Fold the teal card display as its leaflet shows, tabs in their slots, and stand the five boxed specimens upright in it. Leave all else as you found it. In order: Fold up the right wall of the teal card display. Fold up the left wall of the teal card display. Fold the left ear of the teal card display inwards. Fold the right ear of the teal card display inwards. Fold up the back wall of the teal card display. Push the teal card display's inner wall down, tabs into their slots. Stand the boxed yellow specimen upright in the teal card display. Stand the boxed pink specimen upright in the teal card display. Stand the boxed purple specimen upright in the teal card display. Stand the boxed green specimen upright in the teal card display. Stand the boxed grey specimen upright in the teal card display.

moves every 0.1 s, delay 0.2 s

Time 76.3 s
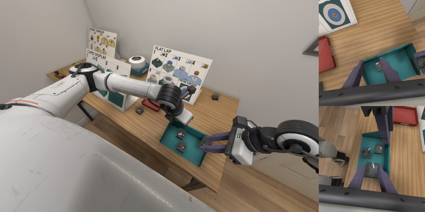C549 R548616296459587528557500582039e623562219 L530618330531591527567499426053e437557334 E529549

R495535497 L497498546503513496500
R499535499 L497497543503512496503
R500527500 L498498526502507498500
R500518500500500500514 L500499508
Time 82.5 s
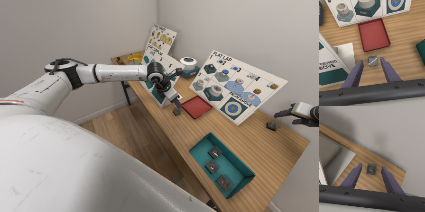C549 R664616330533583546582500442063e621558227 L528616357544587522545500411056e424553332 E529549

E468496
E436492
E405489
E386486
E385486
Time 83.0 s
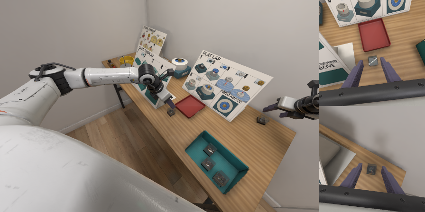C548 R646617356525583550590500457063e621559247 L507616360539587529560500420056e409553317 E520548

E402488
E434492
hold
hold
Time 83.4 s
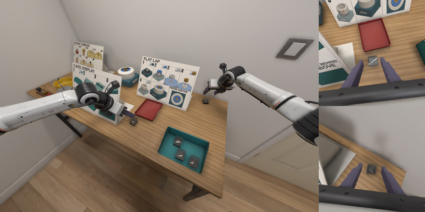C544 R574618407499583556600500503063e601560299 L449617348522587544590500456056e381554265 E492544

hold
hold
hold
hold
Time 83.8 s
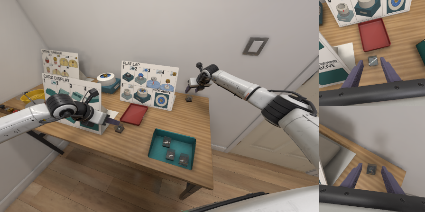C544 R560618413494583556599500510063e596560307 L440617343518587545593500463056e379554255 E488544

R501518503 L502518504500499500500
R502536506500501500500 L504536508
R501541507 L505541508500499500500
R501534506500501500500 L504535507500499500500
R501526505 L503527505
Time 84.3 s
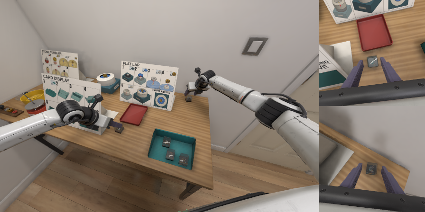C544 R561628414495583555600500510063e593563307 L441628345517587545593500464056e381558257 E488544

R500519504 L502521504
R499510503 L500511503
R500503501
L500499500
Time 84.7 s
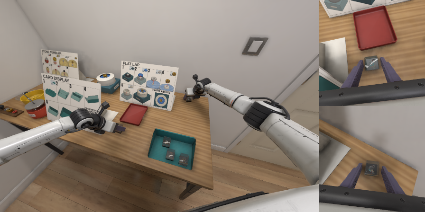C544 R561639416495583555600500509063e586567308 L442639347517588545594500465056e385564259 E488544

R501500500500500500460 L500500500500499500460
R500500500500500500460 L500500500500500500460
R499500500500500500460 L500500500500500500460
R500500500500500500460 L500499500500500500460
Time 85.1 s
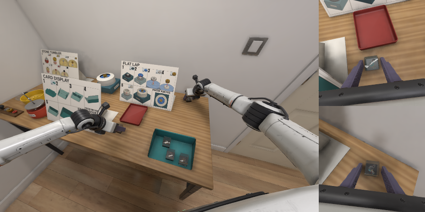C544 R561639416495583555600500509060e585567309 L442639347517587545594500465056e385565259 E488544

R500500500500500500490 L500500500500500500490
R500500500500500500490 L500500500500500500490
R500496499500500500490 L500496500500500500490
R501479497 L499479497
R501460494 L498460493e489480495
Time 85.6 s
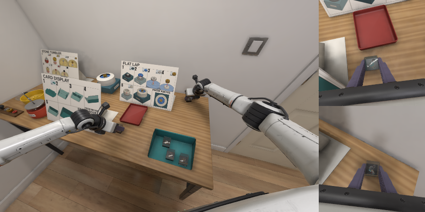C544 R561639416495583555600500509039e586567308 L442639347517588545594500465039e385564259 E488544

R501451491 L497452491e489475496
R501455492 L497455492
R500473496 L498473496
L500492499
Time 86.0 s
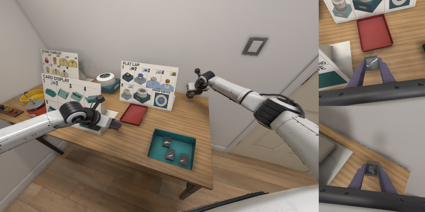C544 R561622414495583556600500509039e595560307 L441622345517587546594500465039e380556257 E488544

R500500500
hold
hold
hold
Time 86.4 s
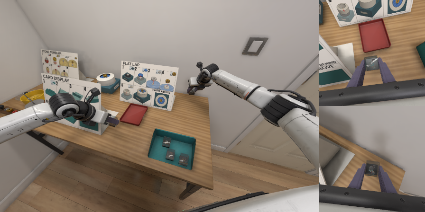C544 R561618413495583555600500509039e596559307 L441618344517588545594500465039e380555257 E488544

L500500500
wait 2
L519499490500499500500
L539499480
L546500476500498501500
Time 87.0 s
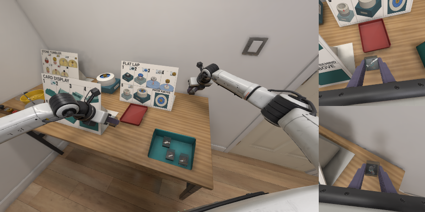C544 R562618413495583556600500509039e596559307 L442618343517588545594500465039e380555257 E488544

L545500477
L545500477500499499500
L545499477500499499500
L545499476500499500500
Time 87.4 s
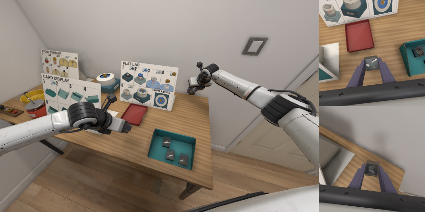C544 R562618413495583555600500509039e596559307 L462617333515587546595500467039e385558263 E488544

L545500476500498500500e531507525
L545500477
L545499477500499500500
L542503478499499500500
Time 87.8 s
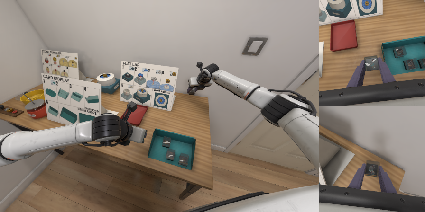C544 R561618413495583556600500509039e596560307 L482617322515587547595500470039e397562273 E488544

L537508481500499500500
L526519486
L516530492
L507536496500500499500
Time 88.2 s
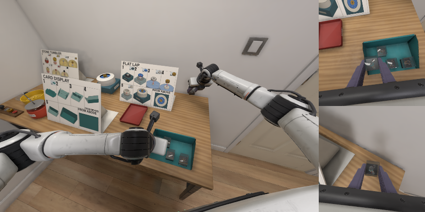C544 R561618413495583556600500509039e596560307 L500622313513587547596501472039e416569282 E488544

L502536499
L500529500e500510495
L500520500500500500514
L500509500500500500511
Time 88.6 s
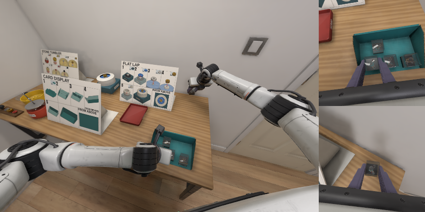C544 R561618413495583556600500509039e596559307 L502635312514587547596500472039e418575279 E488544

hold
hold
hold
hold
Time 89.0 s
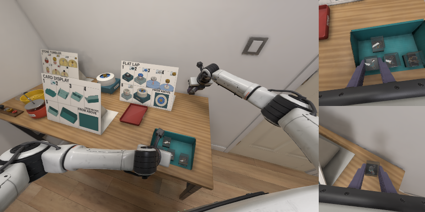C544 R561617413495583556600500509039e596559307 L502639312514587547596500472044e418576279 E488544

hold
hold
R493500480500503500500 L500477500
R486500460500505500500 L498456501
R484499452500505500500 L490454501
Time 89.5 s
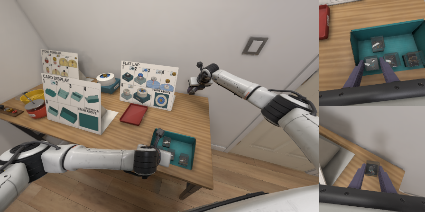C544 R560617409496583556600500507039e598560305 L502635312514587547596500472050e418575279 E488544

R484499453499505501500 L479463502500500501506
R484501454499506500500 L465473504
R484501453499506500500 L454482505500500500510
R484500453500505500500 L449486506e452481474
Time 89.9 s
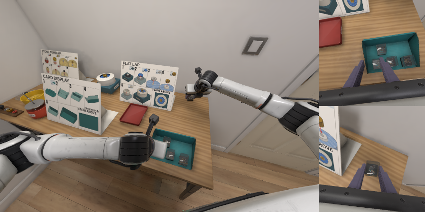C544 R553617389500583556600500499039e607561299 L493618313513587547596500472050e409566279 E488544

R484500453500505500500 L449486506500500500509
R485500453499506500500 L450486506
R484500453499506500500 L453487505
R483500453499505500500 L471492503
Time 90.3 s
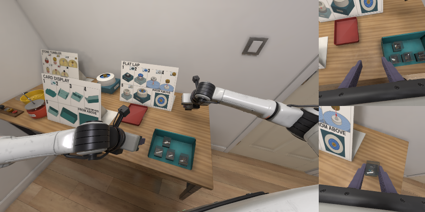C544 R546617368505582556600500491039e610563296 L470612316514587547596500472064e388558266 E488544

R484500453499505500500e491507504 L491497501
R485501453499506500500e487509506
R484500453499506500500e482506510
R483500453499506499500e478497517
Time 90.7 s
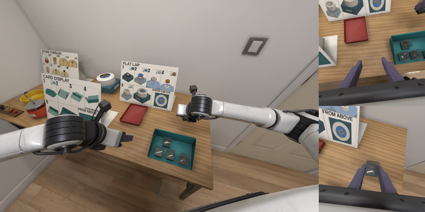C544 R539617347509583555599501483039e607567297 L463609316514587547596500472064e382556260 E488544

R483500454500506499500e474493521
R485504457500506500500e471495519
R488510463499505500500e471498515
R491520474e478498511
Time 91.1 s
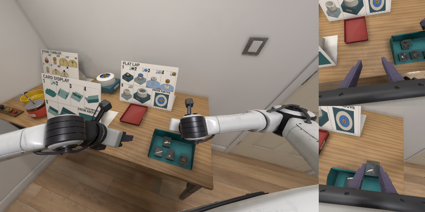C544 R533617329513582555597501476039e599566303 L463609316514587547596500472064e383556260 E488544

R495530485e485497507
R498536493e490496505
R499536498e491496504 L500500500
R499528500e492494505
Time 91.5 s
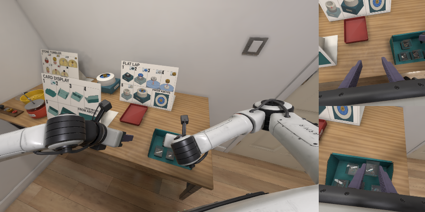C544 R529627319516583554596500472039e590565308 L463609316514587547596500472064e383556260 E488544

R500518500499500500514e493493505
R500508500500500500511e496496503
hold
hold
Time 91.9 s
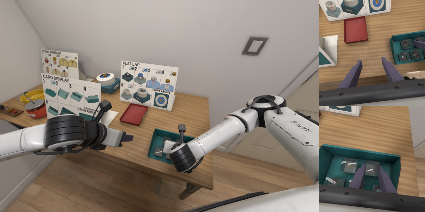C544 R529638319516583554596500472040e586563310 L463609316514587547596500472064e383556260 E488544

R500500500
hold
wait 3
R500479500e498479507
R501458501e500466509
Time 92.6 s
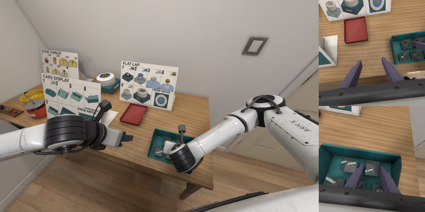C544 R529638319516583554596500472050e586563310 L463609316514587547596500472064e383556260 E488544

R504455506e509469504
R510462514499501500505e518473498
R517472525e528475492
R522481534500500500510e535480486
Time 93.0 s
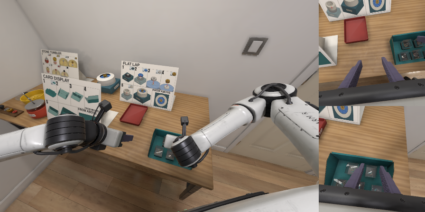C544 R531623321515583554596500472050e590549312 L463609316514587547596500472064e383556260 E488544

R525485539e535482483
R526485540500500500513
R527485540
R525486537
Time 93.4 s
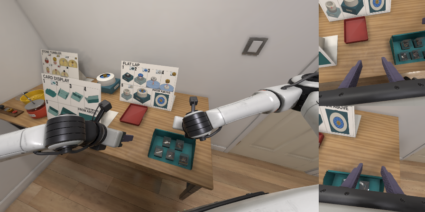C544 R540614336515583553596500472064e605541305 L463609316514587547596500472064e383556260 E488544

R515492523
hold
R500500500
hold
